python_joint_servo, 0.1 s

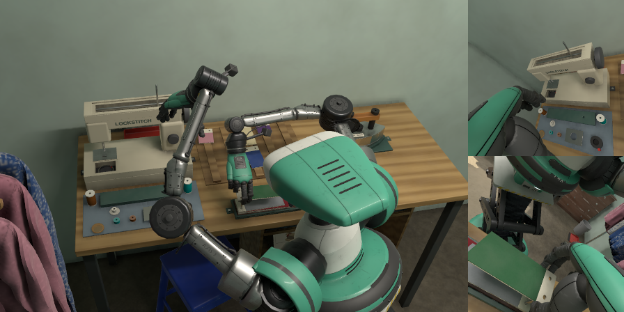R joints 122 47 -99 103 138 -86 -87, 431 -101 864, -2 2 -100, -77 63 2, 51, tips 14 14 124, 24 79 126, 6 79 125, -10 43 56, -22 42 51. L joints 129 15 -56 79 67 -115 54, 549 26 1156, 0 0 -100, -100 0 0, 96, tips 15 12 123, 21 -106 124, 4 -106 125, -13 -107 122, -28 -104 102. Torso joints 114. Base. Camera -183 771 1986, 45 -59 -67, -78 -63 4
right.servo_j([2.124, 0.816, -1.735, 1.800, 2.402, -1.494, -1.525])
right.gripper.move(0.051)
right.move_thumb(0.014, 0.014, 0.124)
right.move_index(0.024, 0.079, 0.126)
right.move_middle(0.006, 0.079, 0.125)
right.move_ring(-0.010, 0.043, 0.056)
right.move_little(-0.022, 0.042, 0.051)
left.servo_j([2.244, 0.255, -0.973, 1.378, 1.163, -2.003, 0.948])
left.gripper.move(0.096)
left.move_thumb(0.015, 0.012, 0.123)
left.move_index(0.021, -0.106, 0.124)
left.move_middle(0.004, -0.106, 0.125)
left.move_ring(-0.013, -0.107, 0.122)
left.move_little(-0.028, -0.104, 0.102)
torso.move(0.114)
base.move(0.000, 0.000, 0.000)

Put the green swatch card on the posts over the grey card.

right.servo_j([2.116, 0.818, -1.743, 1.797, 2.389, -1.503, -1.527])
right.gripper.move(0.036)
right.move_thumb(0.016, 0.036, 0.120)
right.move_index(0.023, 0.069, 0.124)
right.move_middle(0.006, 0.068, 0.122)
right.move_ring(-0.010, 0.042, 0.056)
